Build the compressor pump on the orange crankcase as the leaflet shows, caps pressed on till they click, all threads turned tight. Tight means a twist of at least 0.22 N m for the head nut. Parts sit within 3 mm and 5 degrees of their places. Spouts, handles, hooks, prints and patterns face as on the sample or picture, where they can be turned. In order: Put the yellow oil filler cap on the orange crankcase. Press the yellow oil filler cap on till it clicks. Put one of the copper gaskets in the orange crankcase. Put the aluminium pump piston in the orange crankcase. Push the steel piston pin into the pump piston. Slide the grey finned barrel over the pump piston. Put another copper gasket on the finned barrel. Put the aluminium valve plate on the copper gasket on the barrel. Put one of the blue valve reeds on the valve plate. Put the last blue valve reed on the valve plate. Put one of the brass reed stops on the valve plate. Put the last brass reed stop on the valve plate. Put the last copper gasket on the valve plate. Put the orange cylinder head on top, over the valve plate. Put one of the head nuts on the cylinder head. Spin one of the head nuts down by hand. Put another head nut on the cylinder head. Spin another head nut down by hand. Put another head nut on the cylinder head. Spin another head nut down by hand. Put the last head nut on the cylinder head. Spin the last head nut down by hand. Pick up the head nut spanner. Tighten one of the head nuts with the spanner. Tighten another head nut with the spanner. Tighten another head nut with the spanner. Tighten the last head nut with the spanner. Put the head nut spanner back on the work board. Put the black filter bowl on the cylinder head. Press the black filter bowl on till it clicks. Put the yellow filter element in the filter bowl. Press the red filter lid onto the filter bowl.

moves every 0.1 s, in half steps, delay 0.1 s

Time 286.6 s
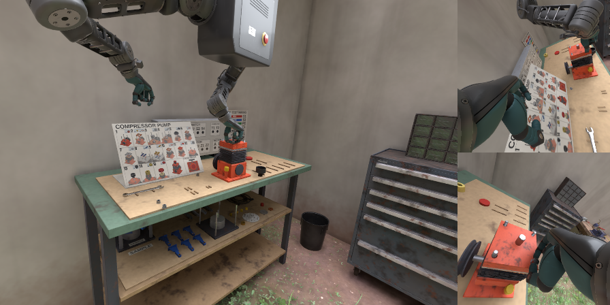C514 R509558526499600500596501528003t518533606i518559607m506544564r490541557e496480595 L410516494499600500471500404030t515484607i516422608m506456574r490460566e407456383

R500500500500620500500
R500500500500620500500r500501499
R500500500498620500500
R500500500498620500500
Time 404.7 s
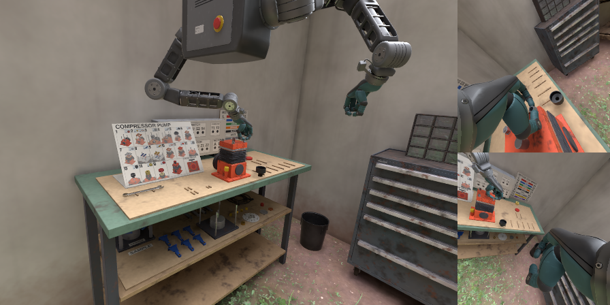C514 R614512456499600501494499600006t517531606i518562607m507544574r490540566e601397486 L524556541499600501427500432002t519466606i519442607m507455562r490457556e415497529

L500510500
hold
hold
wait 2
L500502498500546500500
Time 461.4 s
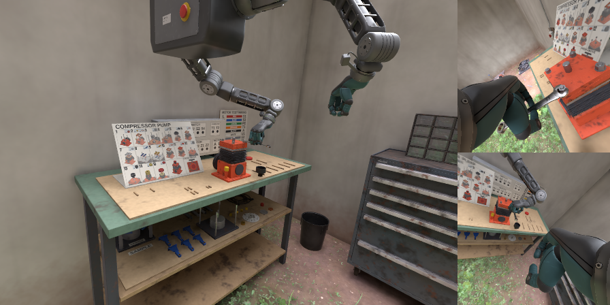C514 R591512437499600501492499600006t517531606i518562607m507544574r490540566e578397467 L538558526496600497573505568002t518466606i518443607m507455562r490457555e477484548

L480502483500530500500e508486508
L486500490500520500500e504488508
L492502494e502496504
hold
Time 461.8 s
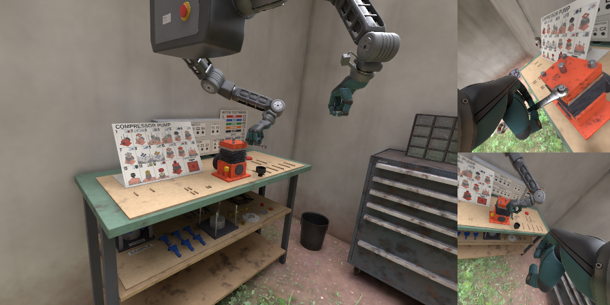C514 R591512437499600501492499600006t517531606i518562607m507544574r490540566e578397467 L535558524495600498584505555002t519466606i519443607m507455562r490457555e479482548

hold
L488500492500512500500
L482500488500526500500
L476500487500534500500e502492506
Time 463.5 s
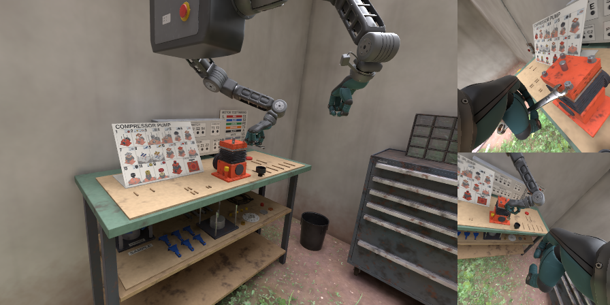C514 R591512437499600500492499600006t517531606i518562607m507544574r490540566e578397467 L535558519495600499590505543002t518466606i518443607m507455562r490457555e483480547

L500500500
hold
L500498500500498500500
L500486502500490500500
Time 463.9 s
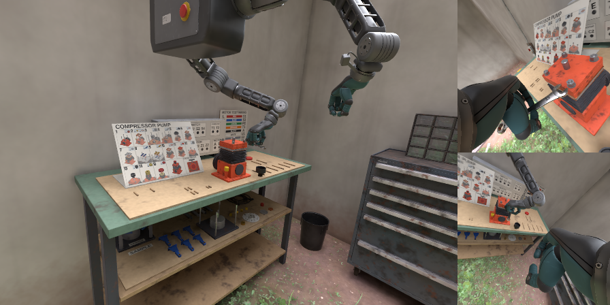C514 R591512437499600500492499600006t517531606i518562607m507544574r490540566e578397467 L536558518495600499590505543002t518466606i518443607m507455562r490457555e483480547

L498472504500480500500
L498460508500466500500
L496456510500456500500
L496468510498450502500
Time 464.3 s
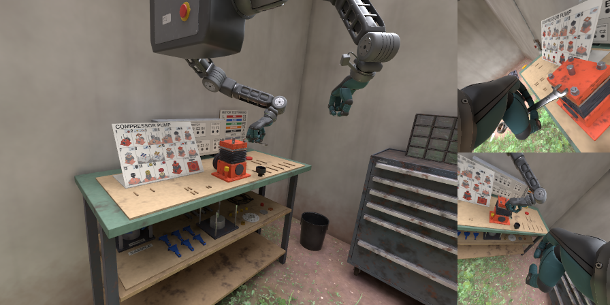C514 R591512437499600501492499600006t517531606i518562607m507544574r490540566e578397467 L536553519495600499584505555002t518466606i518443607m507455562r490457555e480480550

L494486510498450502500
L494506508498450500500
L494516510500450500500
L494522510500450500500
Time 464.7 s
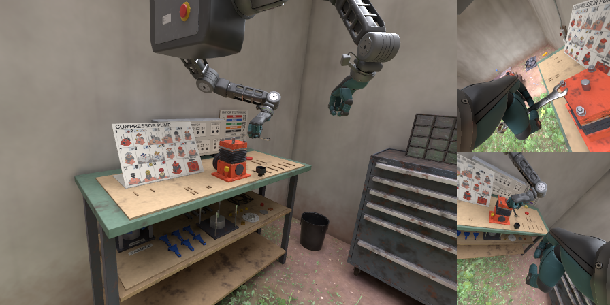C514 R591512437499600501492499600006t517531606i518562607m507544574r490540566e578397467 L534550521496600496556505583002t518466606i518443607m507455562r490457555e468483556

L496526508500450500500e454514511
L494534506498456500500e460514505
L496538506498466500500e470514499
L498528504500482500500
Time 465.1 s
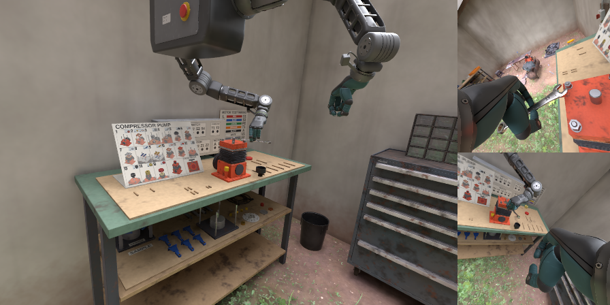C514 R591512437499600501492499600006t517531606i518562607m507544574r490540566e578397467 L534555523497600495529506596002t518466606i518443607m507455562r490457555e461485557

hold
hold
L500500500500500500500
hold
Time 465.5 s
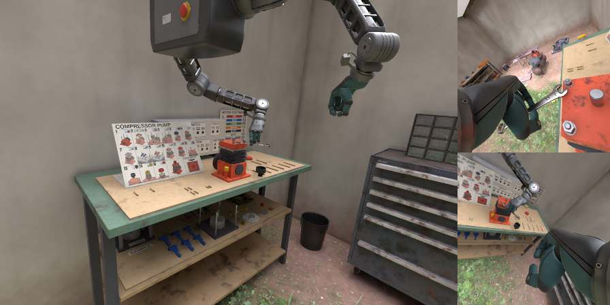C514 R591512437499600500492499600006t517531606i518562607m507544574r490540566e578397467 L533558523497600495521506598002t518466606i518443607m507455562r490457555e459486557

L500500500500498500500
L498498502500496500500
L494498502
L492500502502498498500
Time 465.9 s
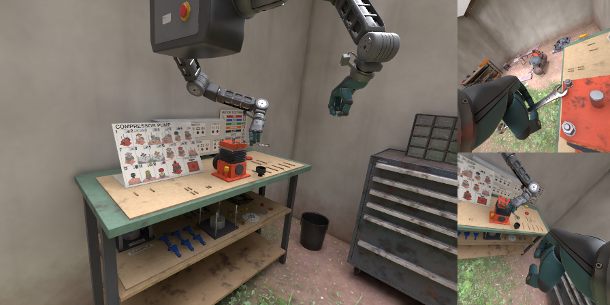C514 R591512437499600500492499600006t517531606i518562607m507544574r490540566e578397467 L533558524497600495519506598002t518466606i518443607m507455562r490457555e458486557

L492500500
L492500500
L492498498
L490500498
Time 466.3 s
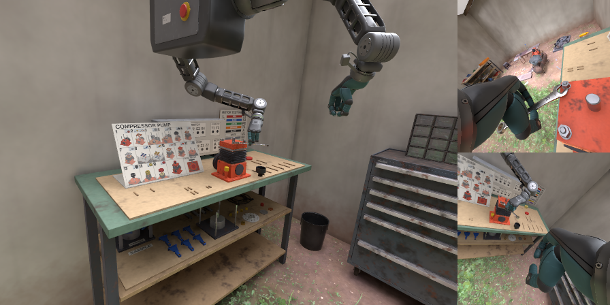C514 R591512437499600500492499600006t517531606i518562607m507544574r490540566e578397467 L531558524498600496519505598002t518466606i518443607m507455562r490457555e457487558

L488500500t500494498i502507496
L488500500
L492498500
hold
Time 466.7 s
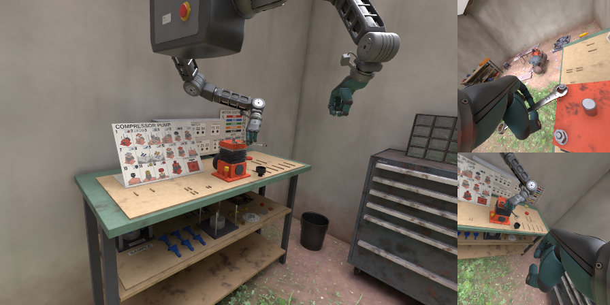C514 R591512437499600500492499600006t517531606i518562607m507544574r490540566e578397467 L529558523498600496519505598002t518466606i520443607m507455562r490457555e455487559

L500500500
hold
L500500498498502502500
L498500490500516502500
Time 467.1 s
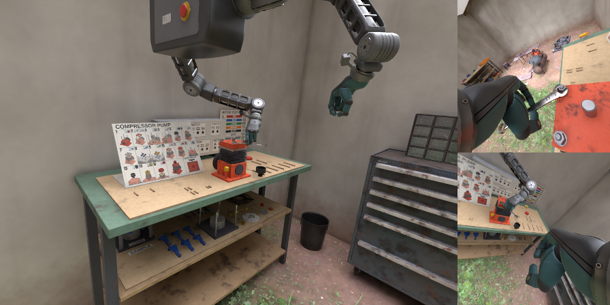C514 R591512437499600500492499600006t517531606i518562607m507544574r490540566e578397467 L529558523498600495519505598002t518466606i520443607m507455562r490457555e454487558

L496498482500530500500
L495498474500538500500
L491500476500540500500
L491500476500540500500
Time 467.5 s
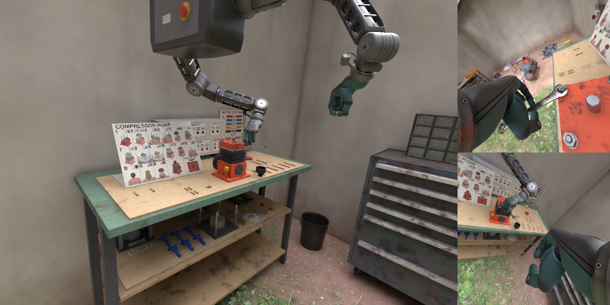C514 R591512437499600500492499600006t517531606i518562607m507544574r490540566e578397467 L528558519496600496542505591002t518466606i520443607m507455562r490457555e460486556

L489500478500540500500
L487498478500538500500
L485498478500536500500
L490498488500524500500
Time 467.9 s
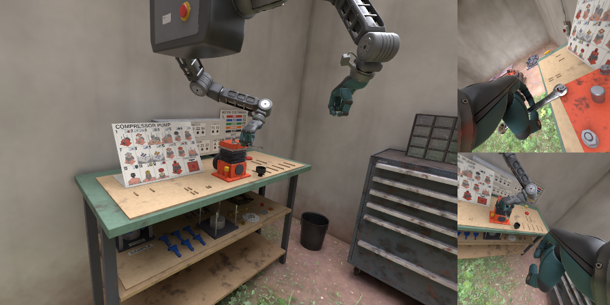C514 R591512437499600500492500600006t517531606i518562607m507544574r490540566e578397467 L525558514496600497564505576003t518466607i520443607m507455562r490457555e465486555

L496500494
hold
hold
hold
